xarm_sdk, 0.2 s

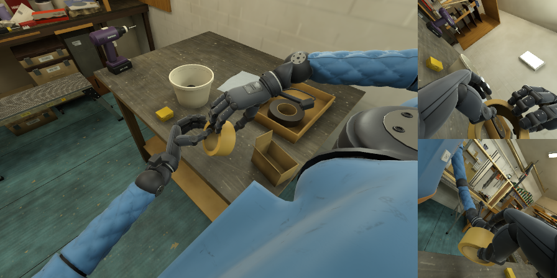R 319 -336 195, 21 36 -91, 37 83 41, 42, tips 17 19 123, 26 77 125, 6 77 124, -15 76 121. L 391 -319 161, -36 -93 10, -93 36 -7, 30, tips 17 -23 123, 26 -70 125, 6 -70 125, -15 -71 121. Camera 96 -57 552, 48 -45 -75, -69 -73 0
right.set_servo_cartesian([319.2, -336.4, 195.2, 155.7, 2.2, 155.0])
right.set_gripper_position(370)
right.move_thumb(16.9, 18.5, 123.4)
right.move_index(26.2, 76.6, 124.6)
right.move_middle(5.6, 77.0, 124.4)
right.move_ring(-15.2, 76.5, 120.9)
left.set_servo_cartesian([390.8, -318.6, 161.1, -35.7, -83.1, 104.7])
left.set_gripper_position(264)
left.move_thumb(16.7, -23.5, 123.5)
left.move_index(25.6, -69.7, 124.6)
left.move_middle(5.6, -69.9, 124.5)
left.move_ring(-14.7, -70.6, 120.8)

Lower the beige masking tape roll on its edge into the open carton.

right.set_servo_cartesian([310.6, -352.2, 200.2, 157.1, 2.5, 155.7])
right.set_gripper_position(240)
right.move_thumb(20.8, 53.7, 112.3)
right.move_index(24.3, 54.9, 119.6)
right.move_middle(5.6, 65.3, 121.4)
right.move_ring(-15.2, 71.3, 120.1)
left.set_servo_cartesian([400.1, -291.0, 172.4, -35.8, -83.0, 104.7])
left.set_gripper_position(267)
left.move_thumb(16.6, -23.6, 123.5)
left.move_index(25.5, -69.7, 124.5)
left.move_middle(5.6, -69.8, 124.4)
left.move_ring(-15.0, -70.2, 121.3)
